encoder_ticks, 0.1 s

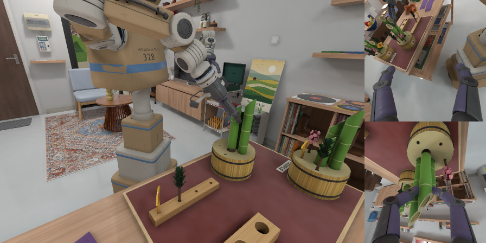R joints 108 55 -117 108 -38 -11 22, 517 -276 220, 57 29 -77, -46 89 0, 22, tips 0 -19 145, 0 20 146. L joints 62 59 -44 130 -66 14 145, 331 142 287, 11 -75 -65, -93 15 -33, 126, tips 0 75 146, 0 -74 147. Torso joints 552. Base. Camera 525 -825 421, -30 87 -39, 95 33 2
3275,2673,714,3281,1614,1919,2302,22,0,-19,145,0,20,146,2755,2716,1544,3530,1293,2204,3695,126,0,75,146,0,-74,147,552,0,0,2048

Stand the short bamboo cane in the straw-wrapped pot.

3266,2674,714,3274,1623,1924,2296,7,0,-7,141,0,0,139,2755,2716,1544,3530,1293,2204,3695,126,0,75,146,0,-74,147,552,0,0,2048
